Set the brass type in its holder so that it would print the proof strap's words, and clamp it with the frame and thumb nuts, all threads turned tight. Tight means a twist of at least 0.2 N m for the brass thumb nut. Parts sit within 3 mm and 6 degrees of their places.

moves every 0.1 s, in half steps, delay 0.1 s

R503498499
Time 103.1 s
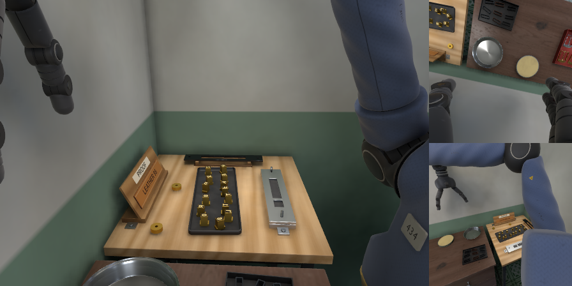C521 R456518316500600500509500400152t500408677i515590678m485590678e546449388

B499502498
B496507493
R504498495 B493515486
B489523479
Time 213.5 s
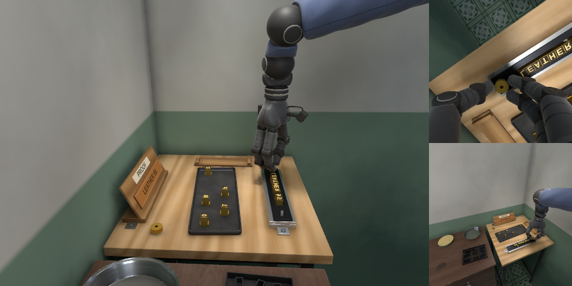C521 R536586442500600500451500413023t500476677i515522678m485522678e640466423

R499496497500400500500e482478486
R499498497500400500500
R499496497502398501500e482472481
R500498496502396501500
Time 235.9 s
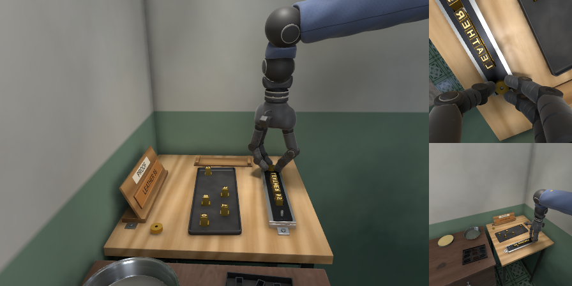C521 R537588441500600500418500558013t500481676i515516677m485517677e643479428

R501490498500478500500t500499500i500501500m500501500e490474489
R501490498500446500500t500498500i500502500m500502500e493482492
R501492498500420500500t500498500i500503500m500503500
R502496501500404500500t500498500
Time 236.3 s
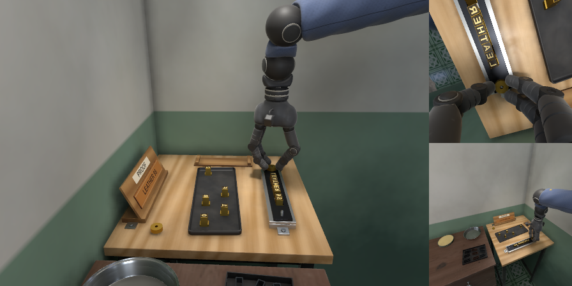C521 R537587441500600500407500537016t500479676i515518678m485518677e642475427

R500496500500400500500t500499500
R501496498502400501500i500502500m500501500e490478489
R501498498502398501500t500499500i500502500m500501500
R500496500500398500500i500502500m500502500
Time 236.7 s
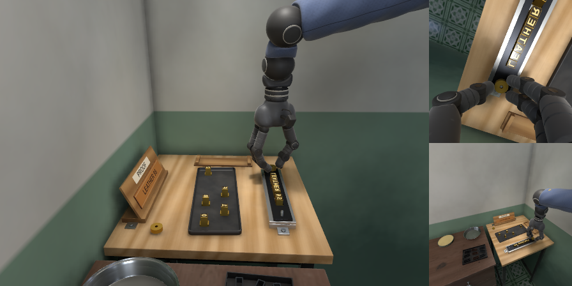C521 R537587442500600500406500465020t500478676i515520678m485520678e641471425

R500496500500400500500e484476486
R498496499500400500500i500501500
R499494497500398500500
R499498497500398500500e485478485
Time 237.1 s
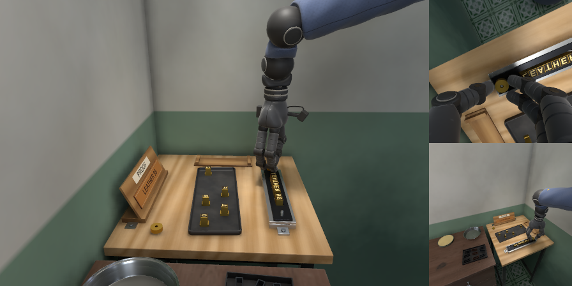C521 R536587442500600500456500410023t500477676i515522678m485522678e639464422

R499496497502398501500
R499496497502398501500e482472481
R499496497500396500500
R498496495500398500500
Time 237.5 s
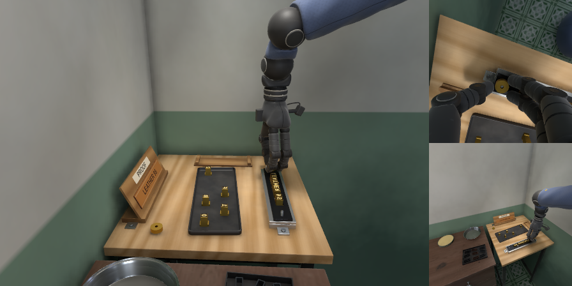C521 R536587442500600500530500405023t500477676i515522678m485522678e637458418

R500498496500400500500
R500496496502402501500e489490491
R500496496501402503500e495500498
R502496496500404500500e495506502
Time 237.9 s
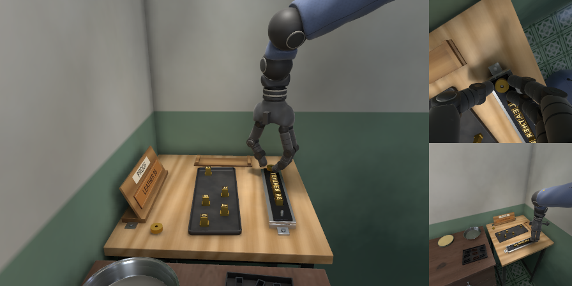C521 R536587442500600500591500458023t500477676i515522678m485522678e634452414

R500496496500404500500e494510504
R498496495500404500500e495508502
R500498496500404500500e495508502
R502496496500404500500e497506503
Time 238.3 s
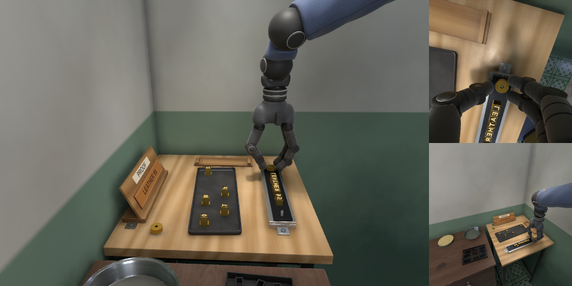C521 R535587441500600500596500528023t500477676i515522678m485522678e634453414

R502496496500404500500e497506503
R502498496500402500500e497508503
R502500496500402500500e498508504
R502502495500408500500e500516509
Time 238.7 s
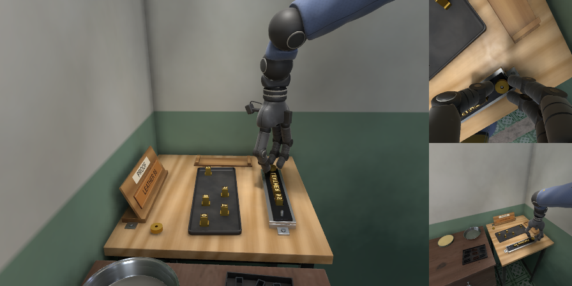C521 R536587441500600500561500579023t500477676i515522678m485522678e634453414

R502500496500418500500e507530519
R503500497500438500500t500504500i500496500m500496500e511540525
Re510536522
R499498497500508500500t500504500i500496500
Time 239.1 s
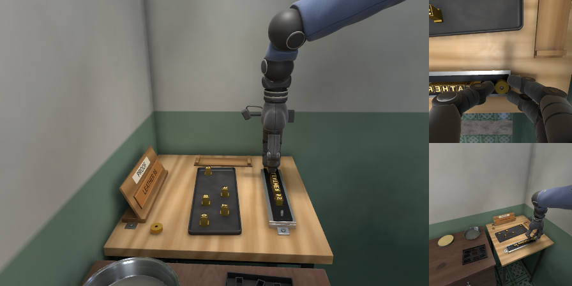C521 R536588441500600500512500599019t500479676i515520678m485520678e636457417

R497498497500542500500t500499500i500499500m500496500
R499496497500566500500t500501500m500499500
R498498499500586500500t500505498i500497499m500497499
R499498497500600500500t500509497i500494498m500494498
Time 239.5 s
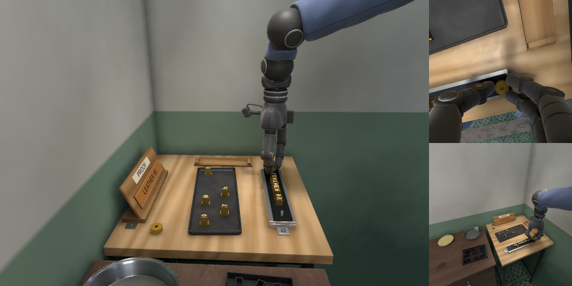C521 R536588441500600500553500585017t500480677i515519678m485519678e638463421

R498498499501606498500t500509497i500494498m500494498
R500496500501604498500m500494498
R500496500500602500500i500494498e503530512
R500498500500600500500m500494498
